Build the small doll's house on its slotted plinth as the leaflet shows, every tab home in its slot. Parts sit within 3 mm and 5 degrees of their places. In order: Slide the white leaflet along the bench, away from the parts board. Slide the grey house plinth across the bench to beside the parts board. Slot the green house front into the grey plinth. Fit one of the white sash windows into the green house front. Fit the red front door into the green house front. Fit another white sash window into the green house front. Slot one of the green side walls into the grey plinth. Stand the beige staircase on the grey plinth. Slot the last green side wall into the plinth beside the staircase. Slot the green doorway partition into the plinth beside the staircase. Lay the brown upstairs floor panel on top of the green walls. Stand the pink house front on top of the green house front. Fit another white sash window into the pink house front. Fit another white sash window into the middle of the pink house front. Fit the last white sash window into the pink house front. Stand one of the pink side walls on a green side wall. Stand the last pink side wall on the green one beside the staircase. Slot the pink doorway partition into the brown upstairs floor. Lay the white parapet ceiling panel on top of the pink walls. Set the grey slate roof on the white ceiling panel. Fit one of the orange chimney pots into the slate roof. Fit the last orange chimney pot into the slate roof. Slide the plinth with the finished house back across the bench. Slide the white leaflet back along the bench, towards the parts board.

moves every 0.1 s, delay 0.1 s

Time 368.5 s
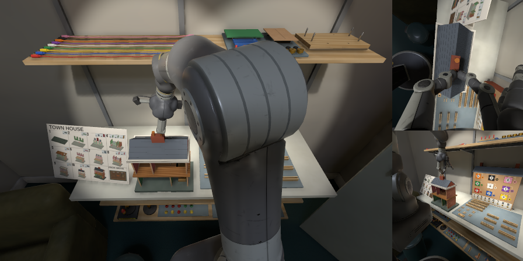C544 R467629391477596513492485599000t500488676i530625657m500508679r470621660e513529294

R501509500t500513494i500495505m500477488r500498501
R500510501t500521489i500492506m500466479r500496503
R500510501t500519490i500491507m500469481r500492506
R500510502500500499500t500521490i500490507m500465479r500494504
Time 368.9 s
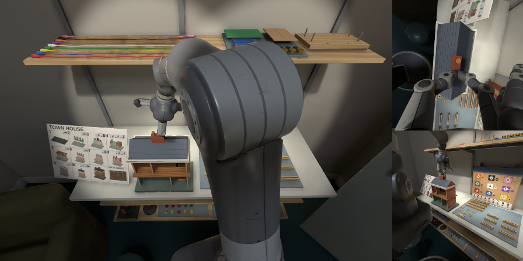C544 R467631391476596513492485599000t500490674i530617664m500507678r470614666e512529295

R500509502i500495504
R500506501t500520490
R500503501i500502499r500503498
R500502502
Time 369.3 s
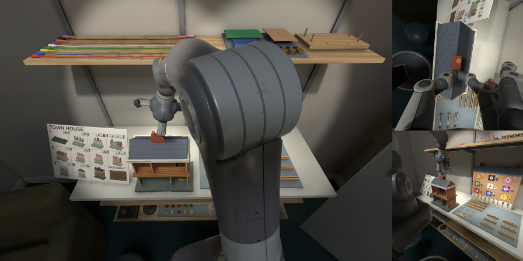C544 R467631391477596513492485599000t500490674i530606672m500507678r470604673e512529295

Rr500504497
Rm500466479
Rr500503498
hold
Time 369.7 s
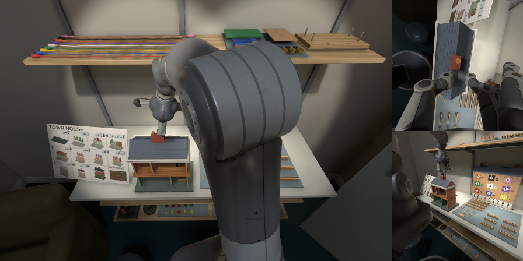C544 R467631391477596513492485599000t500490674i530608670m500506678r470603673e512529295

hold
R500506500
R500509500
R500513501t500518490i500499501m500468480r500503498
R500515501t500519490i500498501m500466479r500502499
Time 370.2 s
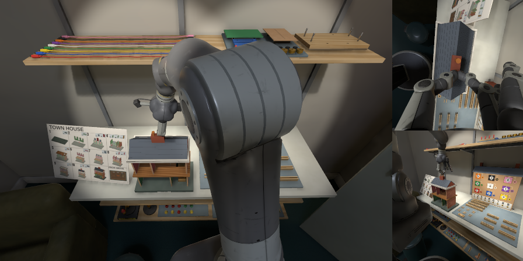C544 R466631391477596513492485599000t500491674i530608670m500507678r470604673e512529295

R500516501i500499501m500465479
Rt500519491r500503498
R500510502i500503498
R500504502
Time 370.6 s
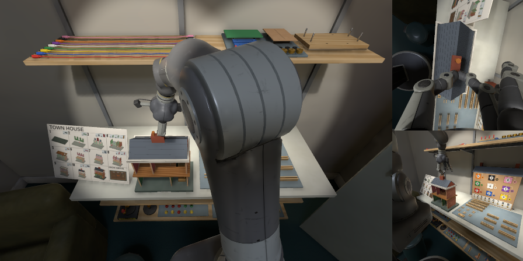C544 R467631391476596513492485599000t500491673i530606671m500507677r470606671e512529295

R500502501
hold
Ri500499500r500499500
hold
Ri500499500r500499500
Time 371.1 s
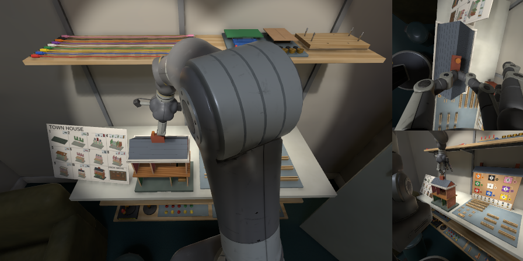C544 R467631391477596513492485599000t500490674i530606671m500507677r470606671e512529295

R500501501t500515493i500504498m500473485r500504498
R500499501t500503498i500512492m500491494r500512492
R500494500t500492501i500513490m500508500r500517487
R500487499t500494502i500509493m500507501r500513489
R495487493500494498500t500487501i500506495m500514501r500509492
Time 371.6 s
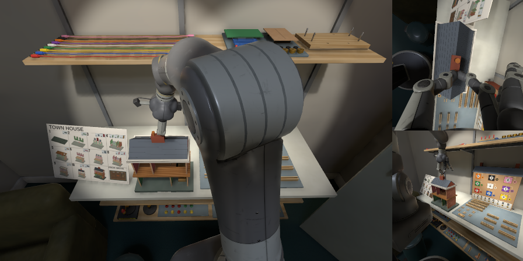C544 R467630391477597513492485599000t500489674i530615665m500508677r470615665e513529294

R488492485500487495500t500482501i500506495m500519501r500505496
R483497479500484493500t500476500i500505496m500524500r500503497
R482499476500483492500t500473500i500505496m500526500r500505496
R483502475500483492500t500471500i500505496m500527500
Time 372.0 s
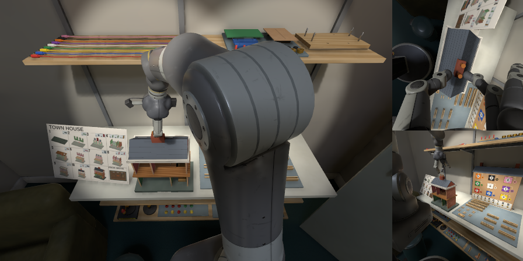C544 R462626385482598510475486596033t500471676i530619662m500528678r470622660e513528292

R483507473499484493500t500471500i500504497m500527500
R484512472499484493500t500477500m500522500
R486516471500483493500
R488520470501483493500
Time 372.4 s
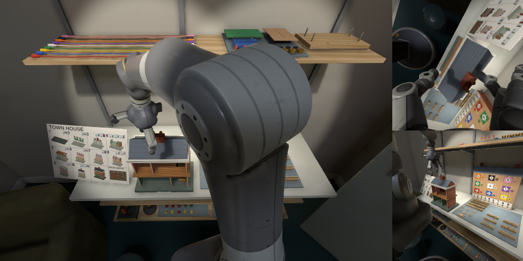C544 R454630371492600506447491584101t500437676i530624658m500562679r470625657e511528290

R490522470501483494500
R491524469501483495500
R494526469502483495500
R497529470503483495500
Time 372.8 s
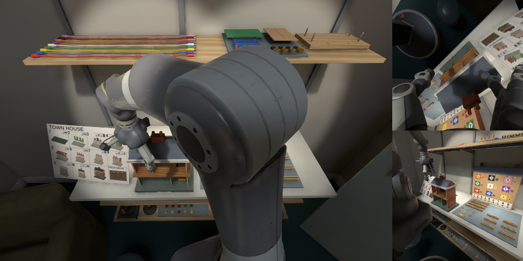C544 R450640358500600507426495567108t500433676i530624658m500565678r470625657e510528287

R500532471503483496500
R504535476503484497500
R507537481503485497500
R509539488503486498500
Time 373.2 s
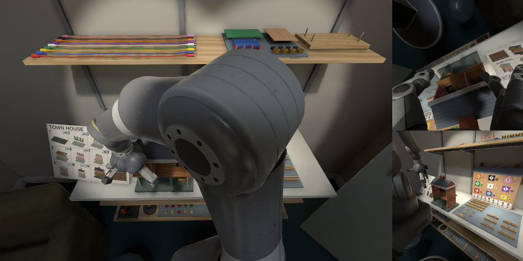C544 R451655346504599512411498546109t500433676i530624658m500565678r470625657e508529286

R509540495503487499500e482505502
R510538501503490499500
R509533503503492499500
R509529505502493499500
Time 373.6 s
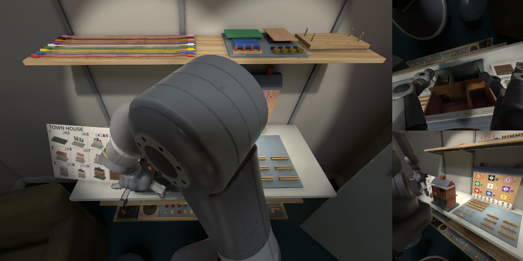C544 R454671344504598517405499530109t500433676i530624658m500565678r470625657e502531287

R508526506502494500500
R508526507502494500500
R508525508502494499500
R508525509503495500500
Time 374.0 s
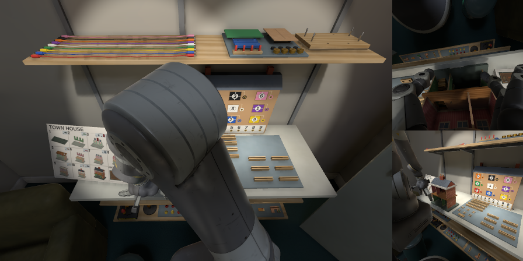C544 R458683347503598520402499520109t500433676i530624658m500565678r470625657e494534292

R508525509503495500500
R509524509502495500500
R509524510502495500500
R509524511502495500500
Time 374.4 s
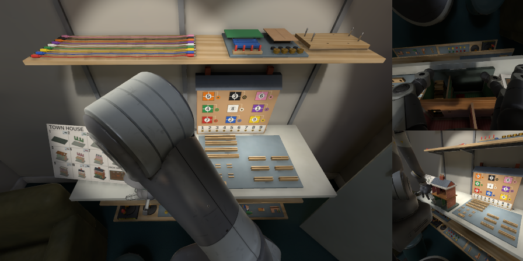C544 R462696352502597524401499511109t500433676i530624658m500565678r470625657e483541298

R509523512502495500500
R509523512503495501500
R510523512503496501500
R510521512502496500500
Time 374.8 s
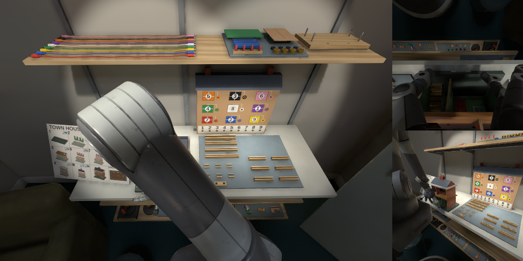C544 R465705356500596527400499504109t500433676i530624658m500565678r470625657e477547303

R508518511502497500500
R505511506502498501500
hold
R500499500500500500500
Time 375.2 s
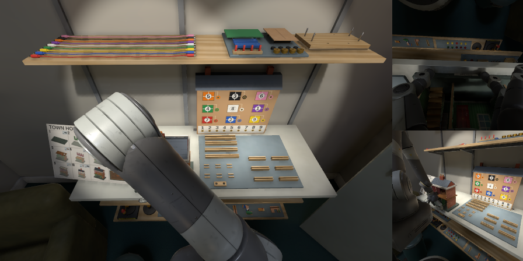C544 R469713361498596530400498499109t500433676i530624658m500565678r470625657e471554308

hold
hold
hold
hold
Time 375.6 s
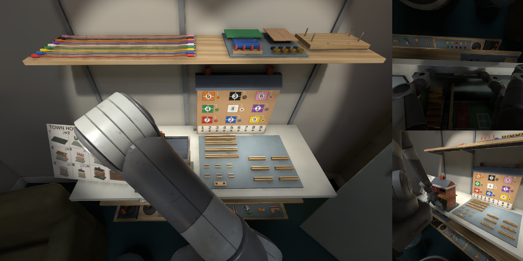C544 R469713361498596530400498499109t500433676i530624658m500565678r470625657e471554308

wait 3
R501505502
R502510505
R501510507
R501507508
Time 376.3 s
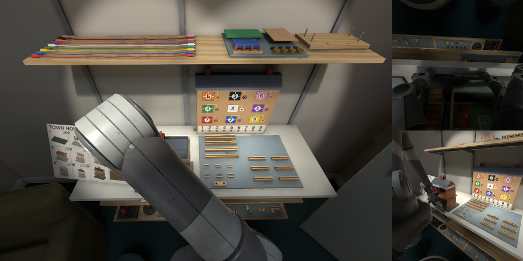C544 R469715362498596530400498499109t500433676i530624658m500565678r470625657e470555310

R501504509
R500501510
R499500513
R499500517
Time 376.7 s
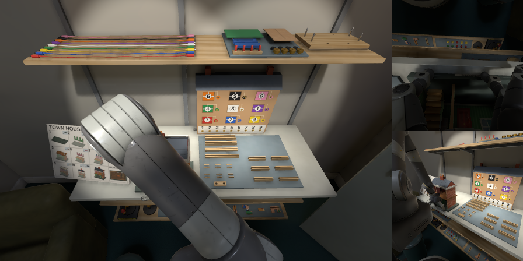C544 R469717366499596529400499500109t500432676i530624658m500565678r470625657e471558315

R499500520
R499500518
R499500517
R499500517
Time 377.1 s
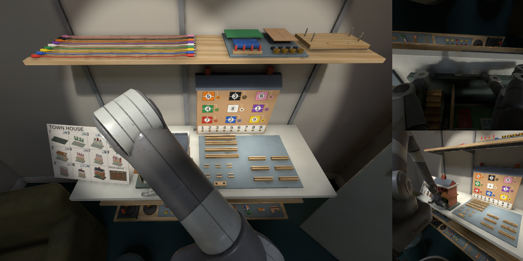C544 R469717373498596529400499499109t500432676i530624658m500565678r470625657e474558320

R500500512
R500500506
hold
hold
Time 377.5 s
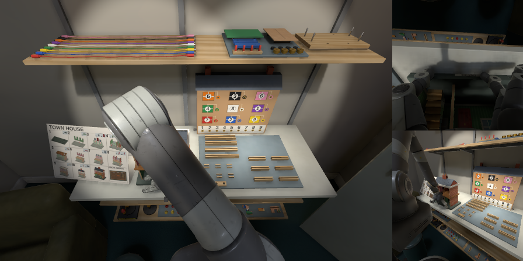C544 R469717376498596529400499499110t500432676i530624658m500565678r470625657e475558321

hold
Rm500501499
hold
hold
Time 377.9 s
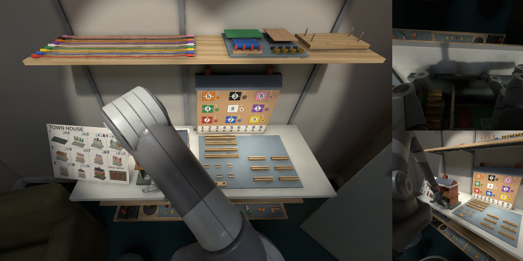C544 R469717376499596529400499499110t500432676i530624658m500565678r470625657e474559321

R499500507
R499500516
R499500524m500501501
R498500530
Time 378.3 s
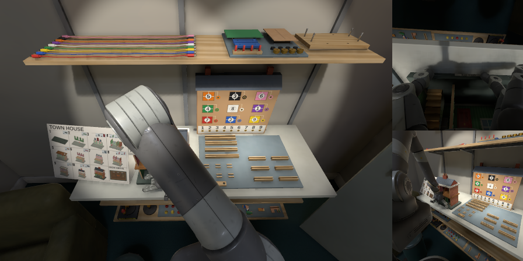C544 R469717380499596529400499499110t500432676i530624658m500565677r470625657e477559326

R499500528
R499500527
R499500527
R500500527
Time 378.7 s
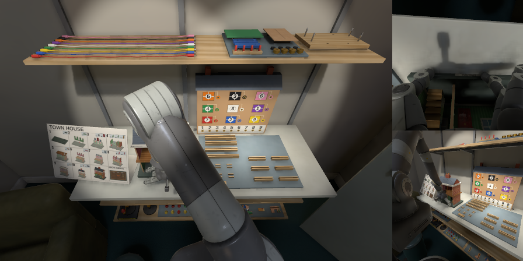C544 R468717390498596529400499498110t500433676i530624658m500566678r470625657e482561333

R499500527
R499500528
R499500528
R499500527m500499500
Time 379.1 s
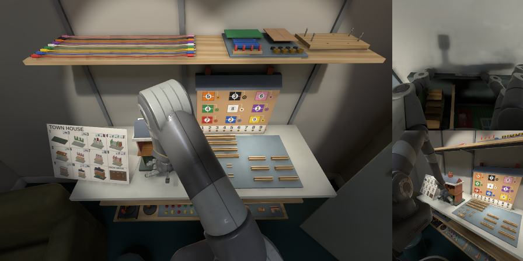C544 R468717399498596529400499498110t500433676i530624658m500566678r470625657e486563337

R499500527
R500500527
R500500528
R499500528
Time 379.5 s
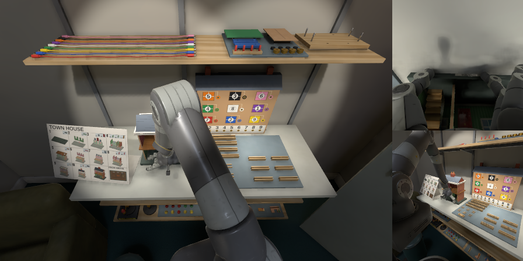C544 R467717411498596529400499498110t500432676i530624658m500566678r470625657e492568345

R499500527
R500500527
R499500528
R499500528
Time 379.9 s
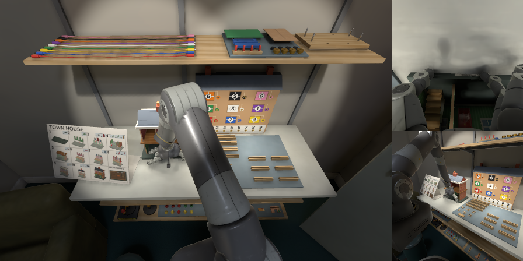C544 R467717421498596529400499498110t500432676i530624658m500566678r470625657e496572350

R499500526
R500500523
R500500518m500500501
hold
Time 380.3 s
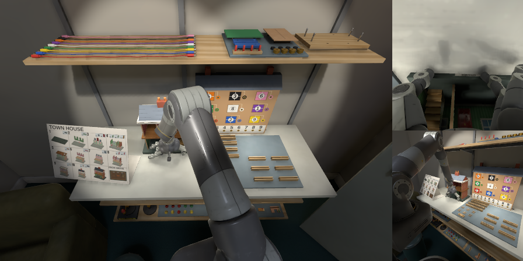C544 R467717430498596529400499499110t500432676i530624658m500566678r470625657e499576354

hold
hold
R501497497t500502500m500499500
R501494489t500510500m500491499
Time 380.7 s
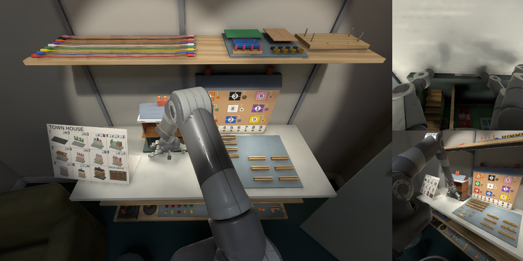C544 R466717431498596529400498499110t500432676i530624658m500565679r470625657e499576354

R500491481t500512500m500490499
R500490476499501500500m500489500
R502491476495506501500t500507500m500488500
R503493477491512503500m500488500
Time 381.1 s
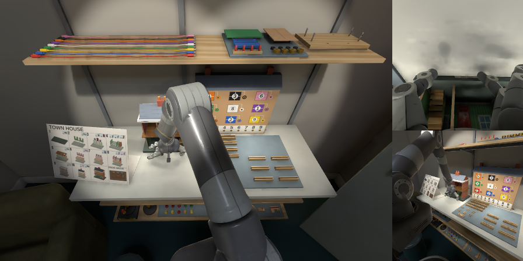C544 R467713422498596528400498501089t500443676i530624658m500555678r470625657e498569349

R503494477489514504500t500505500m500488500
R502495476488514504500t500507500m500488500
R501497476488515504500t500511500m500488500
R499498477489515505500t500512500m500488500
